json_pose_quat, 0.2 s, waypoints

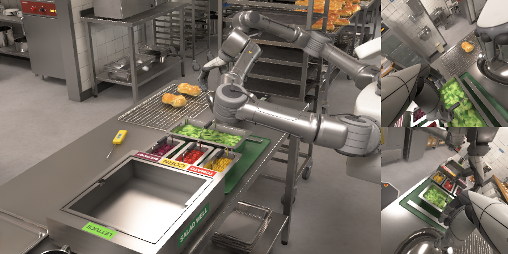R 688 -142 252, 1 -10 -99, -8 99 -10, 31, tips 11 7 134, 24 53 133, 6 54 131, -11 35 102. L 691 37 251, -7 0 -100, -100 -5 7, 68, tips 12 -10 134, 25 -97 135, 6 -91 135, -11 -91 131. Base. Camera -183 1537 921, 50 -75 -44, -84 -55 -2
{"right": {"position": [0.688, -0.142, 0.252], "rotation": [0.002, -0.040, 0.998, -0.051], "gripper": 0.031, "thumb": [0.011, 0.007, 0.134], "index": [0.024, 0.053, 0.133], "middle": [0.006, 0.054, 0.131], "ring": [-0.011, 0.035, 0.102]}, "left": {"position": [0.691, 0.037, 0.251], "rotation": [0.026, 0.723, -0.690, -0.025], "gripper": 0.068, "thumb": [0.012, -0.010, 0.134], "index": [0.025, -0.097, 0.135], "middle": [0.006, -0.091, 0.135], "ring": [-0.011, -0.091, 0.131]}, "base": [0.000, 0.000, 0.000]}

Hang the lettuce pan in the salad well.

{"left": {"position": [0.697, 0.060, 0.206], "rotation": [0.035, 0.729, -0.683, -0.031], "gripper": 0.050, "thumb": [0.014, -0.020, 0.134], "index": [0.025, -0.086, 0.135], "middle": [0.006, -0.080, 0.135], "ring": [-0.011, -0.080, 0.131]}}
